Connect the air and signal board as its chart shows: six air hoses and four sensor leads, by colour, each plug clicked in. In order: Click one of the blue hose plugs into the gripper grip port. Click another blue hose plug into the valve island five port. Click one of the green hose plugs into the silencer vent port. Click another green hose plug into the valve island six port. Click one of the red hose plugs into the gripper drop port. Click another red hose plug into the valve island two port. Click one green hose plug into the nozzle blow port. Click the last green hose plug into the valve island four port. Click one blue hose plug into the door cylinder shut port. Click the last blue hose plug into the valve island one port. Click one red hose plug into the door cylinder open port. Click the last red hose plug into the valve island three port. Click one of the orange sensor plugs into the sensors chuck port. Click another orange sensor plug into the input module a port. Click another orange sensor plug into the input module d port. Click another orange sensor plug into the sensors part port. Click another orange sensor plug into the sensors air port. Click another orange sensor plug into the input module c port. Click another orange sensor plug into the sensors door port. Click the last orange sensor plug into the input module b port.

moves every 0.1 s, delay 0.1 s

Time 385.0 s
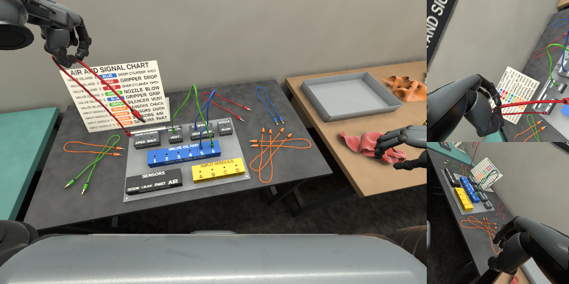C557 R617603303500600501437500577028t517523624i525568625m506568625r486568621e610531204 L424555341466594502495500400000t517464608i524448609m506455564r486457556e375524251 E500557

Rt500503500i500499500m500499500 L549501495499498500500
Ri500501500 L550500492499498501500e520511556
L549500489500498501500e524492544
L548501485e525481535
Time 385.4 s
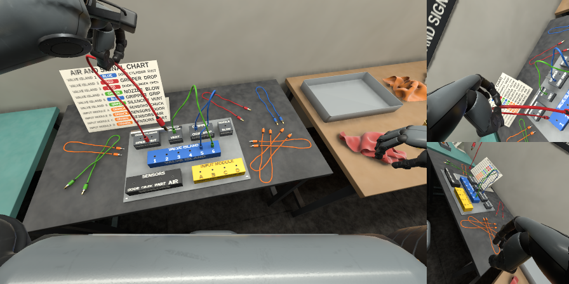C557 R617603303501600501437500578024t517526624i525567625m506567625r486568621e610531204 L445555339466594501498500400000t517464608i524448609m506455564r486457556e379539279 E500557

L546503483499499500500e528476531
L545504483499498500500e529472528
L544504483500498499500e532468523
L545505482500498499500e535466520
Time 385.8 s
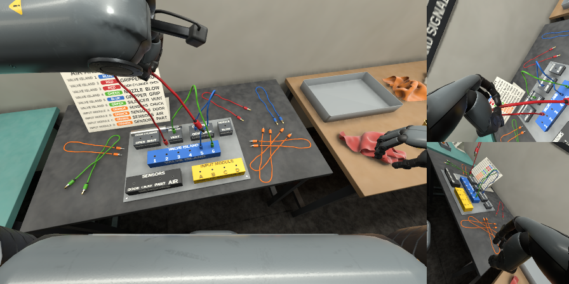C557 R617603303500600501437500578024t517526624i525567625m506567625r486568621e610531204 L465557332465594499501500400000t517464608i524448609m506455564r486457556e391529294 E500557

L544505482499498499500e539465516
L544505481499498500500e542463512
L543506481500498500500e545461507
R499500501 L542507481500498499500e547461500
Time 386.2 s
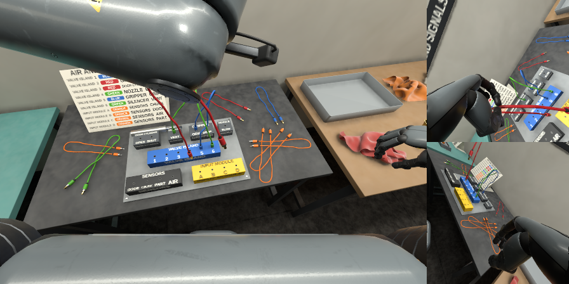C557 R617603303500600501437500577024t517526624i525567625m506567625r486568621e610531204 L485559323465594498505500400000t517464608i524448609m506455564r486457556e408513301 E500557

R488504514502496498500e505491512 L541508480500498499500e548462495
R476507529505492496500e511488524 L541509480500498499500e551464489
R471509540506491495500 L539510482500498499500e549472489
R471508544506491495500 L535511484500498499500e544487495
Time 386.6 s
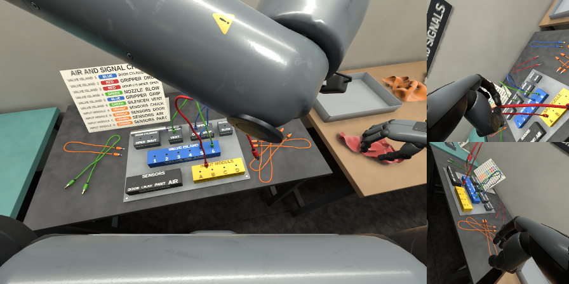C557 R610605312504600505431499572024t517526624i525567625m506567625r486568621e613528210 L503563315465594497509500400000t517464608i524448609m506455564r486457556e430497299 E500557

R471508545506491495500 L530514485e538498501
R470508543507491495500 L526517487499499499500
R466511536508491495500 L522517488
R461514527508490496500 L520516489500499500500
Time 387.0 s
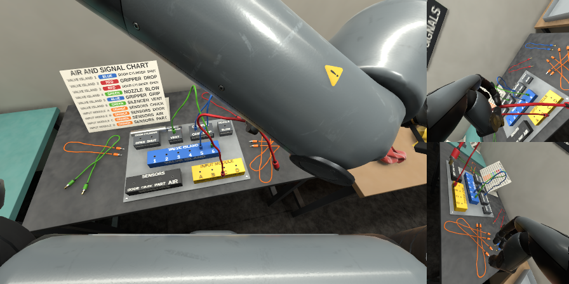C557 R598609330510598515422499562024t517526624i525567625m506567625r486568621e619527227 L516570308466594496511500401000t517464608i524448609m506455564r486457556e448494298 E500557

R456517518507490496500 L517515492500499500500
R454519512508491496500 L514513497
R454519508508492497500 L508512502
R457517507507492497500 L503511505500500499500
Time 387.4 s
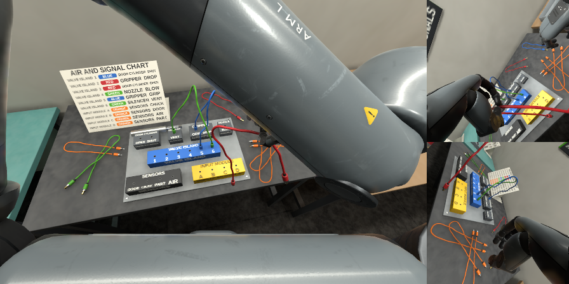C557 R579617339513596526414498551024t517526624i525567625m506567625r486568621e622527242 L523576306466594495512500401000t517464608i524448609m506455564r486457556e458497299 E500557

R459516505506492497500 L500510506
R461516502506492498500 L498510507
R462517500506492499500 L498510508
R460519497507492499500 L498508510
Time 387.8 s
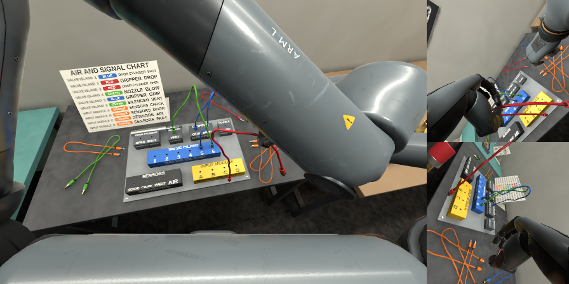C557 R562624341514592536408498540024t517526624i525567625m506567625r486568621e623531253 L523581309466594495512499401000t517464608i524448609m506455564r486457556e460499301 E500557

R455521495508492499500e501540520 L498506514
R453522493508491499500 L497504516
R453522492508490499500 L496502517
R457520486508490499500 L496500515
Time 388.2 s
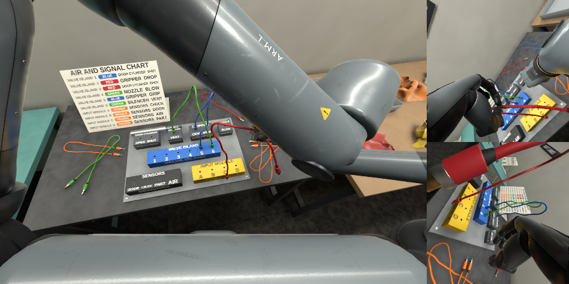C557 R542633339510588547404497527024t517526624i525567625m506567625r486568621e623547263 L522583315466594495512499401000t517464608i524448609m506455564r486457556e458501302 E500557

R464518477508491499500 L497500513
R475515465508491499500 L498500511501500500500
R484512455508491500500 L498500509
R489510450508490500500 L499500508
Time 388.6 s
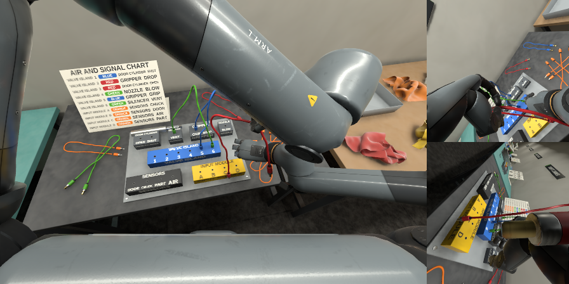C557 R529640328505581558401496513024t517526624i525567625m506567625r486568621e622563263 L521583321466594496512500401000t517464608i524448609m506455564r486457556e457502303 E500557

R490510449508490500500 L499500506
R490509460507492500500e502513473 L499500504
R490508474505493500500e499511484 Le501497498
R493506487503496500500e499508492
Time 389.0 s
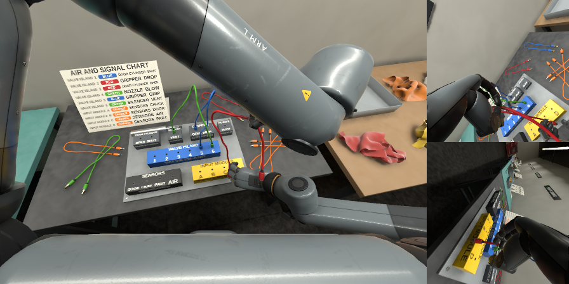C557 R523644309497574567400495500024t517526624i525567625m506567625r486568621e623570250 L520584324466594496512500401000t517464608i524448609m506455564r486457556e455503305 E500557

hold
hold
hold
hold
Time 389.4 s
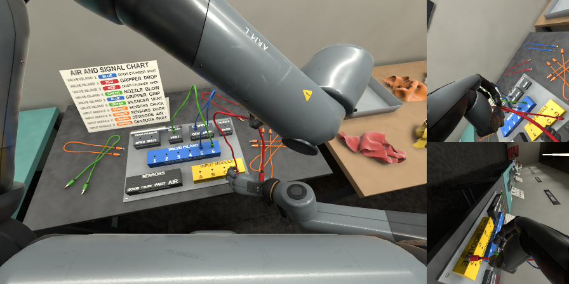C557 R522645307495573568400495498024t517526624i525567625m506567625r486568621e623572248 L520583323466594496512500401000t517464608i524448609m506455564r486457556e456502304 E500557

hold
hold
hold
hold
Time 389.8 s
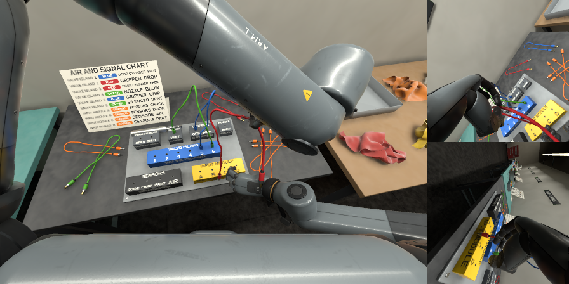C557 R522645307495573568400495498024t517526624i525567625m506567625r486568621e623572248 L520583323466594496512500401000t517464608i524448609m506455564r486457556e456502304 E500557

hold
hold
hold
hold
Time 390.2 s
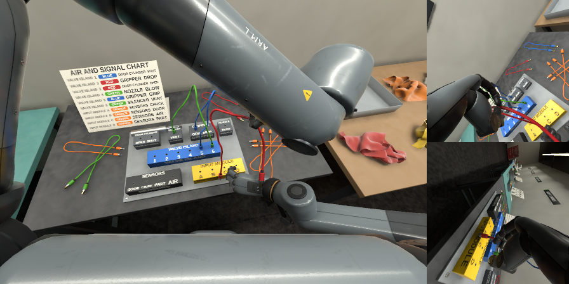C557 R522645307495573568400495498024t517526624i525567625m506567625r486568621e623572248 L520583323466594496512500401000t517464608i524448609m506455564r486457556e456502304 E500557

hold
hold
hold
hold
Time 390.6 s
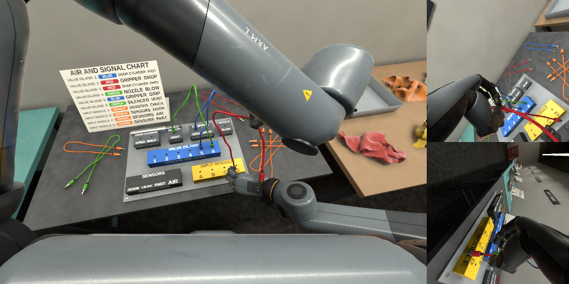C557 R522645307495573568400495498024t517526624i525567625m506567625r486568621e623572248 L520583323466594496512500401000t517464608i524448609m506455564r486457556e456502304 E500557

hold
hold
hold
hold
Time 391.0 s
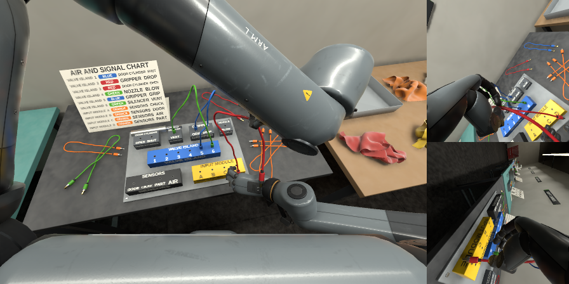C557 R522645307495573568400495498024t517526624i525567625m506567625r486568621e623572248 L520583323466594496512500401000t517464608i524448609m506455564r486457556e456502304 E500557

hold
hold
hold
hold
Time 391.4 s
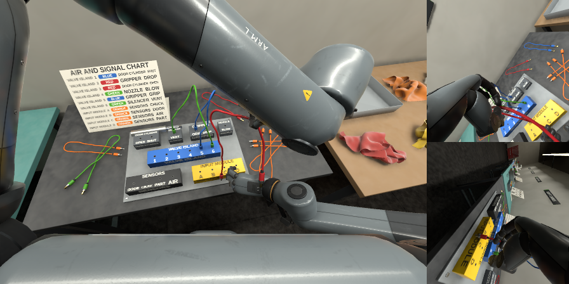C557 R522645307495573568400495498024t517526624i525567625m506567625r486568621e623572248 L520583323466594496512500401000t517464608i524448609m506455564r486457556e456502304 E500557

hold
hold
hold
hold
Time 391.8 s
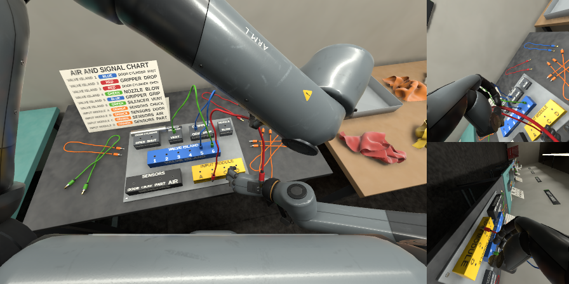C557 R522645307495573568400495498024t517526624i525567625m506567625r486568621e623572248 L520583323466594496512500401000t517464608i524448609m506455564r486457556e456502304 E500557

hold
hold
hold
hold
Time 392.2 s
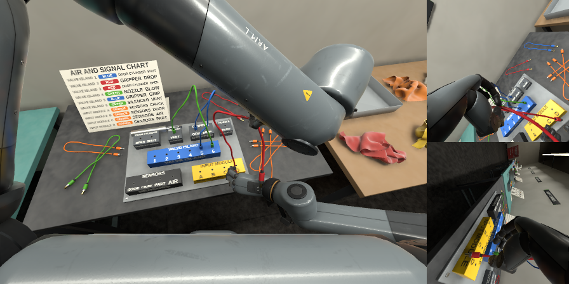C557 R522645307495573568400495498024t517526624i525567625m506567625r486568621e623572248 L520583323466594496512500401000t517464608i524448609m506455564r486457556e456502304 E500557

hold
hold
hold
hold
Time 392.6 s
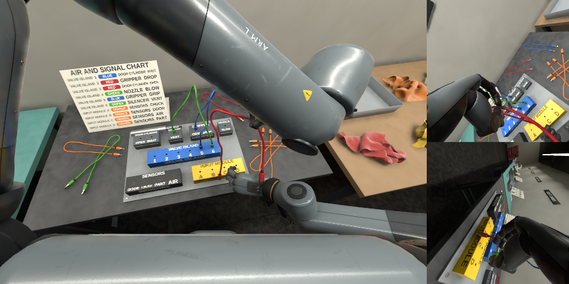C557 R522645307495573568400495498024t517526624i525567625m506567625r486568621e623572248 L520583323466594496512500401000t517464608i524448609m506455564r486457556e456502304 E500557

hold
hold
hold
hold
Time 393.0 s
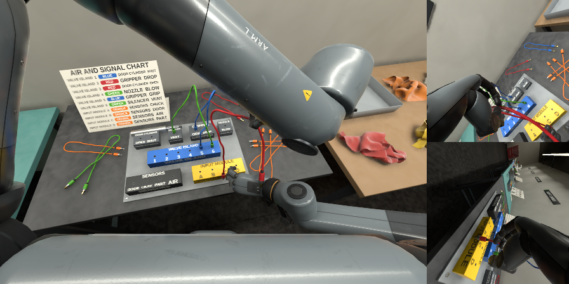C557 R522645307495573568400495498024t517526624i525567625m506567625r486568621e623572248 L520583323466594496512500401000t517464608i524448609m506455564r486457556e456502304 E500557

hold
hold
hold
hold
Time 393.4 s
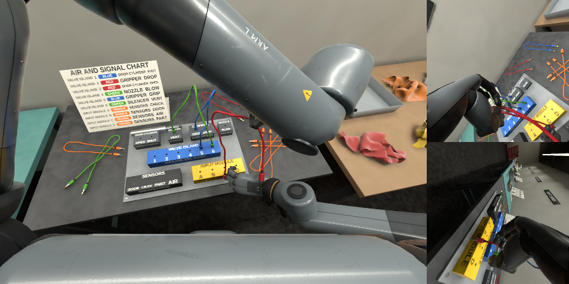C557 R522645307495573568400495498024t517526624i525567625m506567625r486568621e623572248 L520583323466594496512500401000t517464608i524448609m506455564r486457556e456502304 E500557

hold
hold
hold
hold
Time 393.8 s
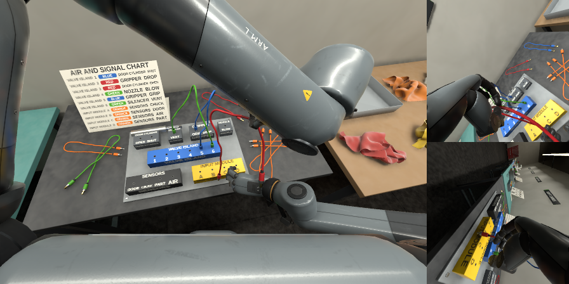C557 R522645307495573568400495498024t517526624i525567625m506567625r486568621e623572248 L520583323466594496512500401000t517464608i524448609m506455564r486457556e456502304 E500557

hold
hold
hold
hold
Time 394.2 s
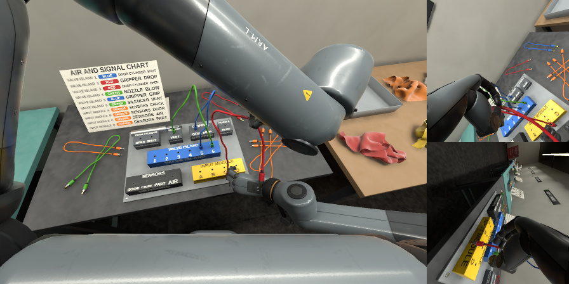C557 R522645307495573568400495498024t517526624i525567625m506567625r486568621e623572248 L520583323466594496512500401000t517464608i524448609m506455564r486457556e456502304 E500557

hold
hold
hold
hold
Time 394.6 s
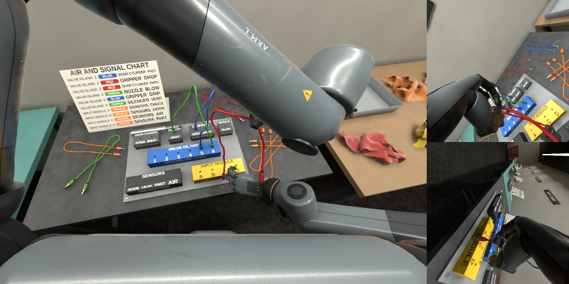C557 R522645307495573568400495498024t517526624i525567625m506567625r486568621e623572248 L520583323466594496512500401000t517464608i524448609m506455564r486457556e456502304 E500557

hold
hold
hold
hold
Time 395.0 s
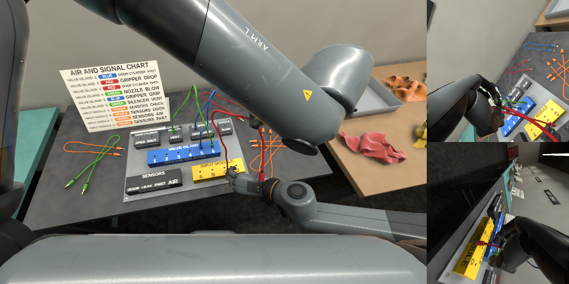C557 R522645307495573568400495498024t517526624i525567625m506567625r486568621e623572248 L520583323466594496512500401000t517464608i524448609m506455564r486457556e456502304 E500557

hold
hold
hold
hold
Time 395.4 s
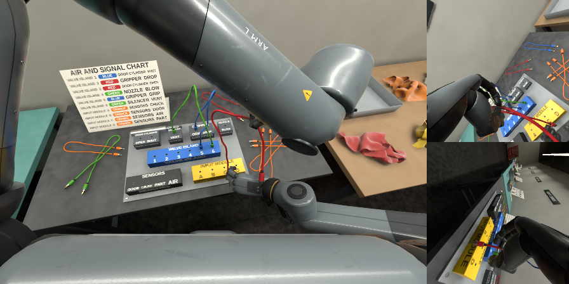C557 R522645307495573568400495498024t517526624i525567625m506567625r486568621e623572248 L520583323466594496512500401000t517464608i524448609m506455564r486457556e456502304 E500557

hold
hold
hold
hold
